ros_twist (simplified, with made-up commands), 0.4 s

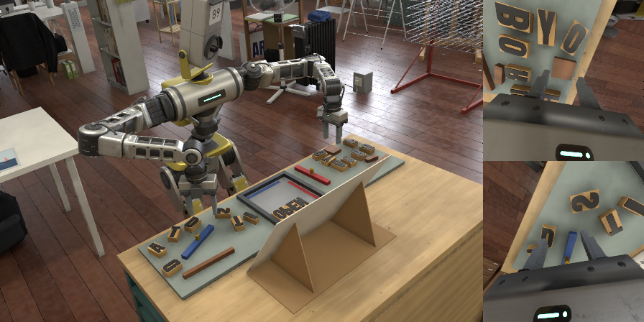R 392 -259 76, 1 0 -100, 67 74 0, 64. L 362 356 77, 0 0 -100, -100 -1 0, 53. Base. Camera 1405 -774 904, -71 48 -51, 60 79 -10

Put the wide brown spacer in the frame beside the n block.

right_twist: {linear: {x: 0.000, y: 0.000, z: 0.000}, angular: {x: 0.00, y: 0.00, z: 0.00}}
right_gripper: {position: 0.064}
left_twist: {linear: {x: 0.002, y: 0.001, z: -0.018}, angular: {x: -0.01, y: 0.00, z: 0.00}}
left_gripper: {position: 0.064}
cmd_vel: {linear: {x: 0.000, y: 0.000}, angular: {z: 0.000}}
